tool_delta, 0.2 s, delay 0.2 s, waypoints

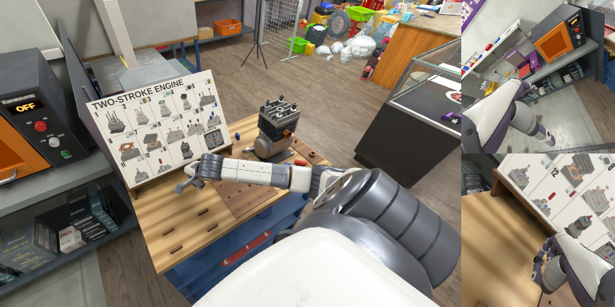R -130 655 449, 3 100 3, -65 0 76, 2, tips 18 34 106, 18 57 107, 6 45 63, -10 43 56, -22 42 51. L -575 172 -158, 0 100 0, 70 0 -72, 96, tips 15 12 123, 21 -106 124, 4 -106 125, -13 -107 122, -28 -104 102. Base. Head -44 47. Camera 686, 0 73 68, 100 0 0

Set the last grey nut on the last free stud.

R425477443499465498499t501507496i501493497m500499501r500500500l501499501 L500501499 B500500500 E502500
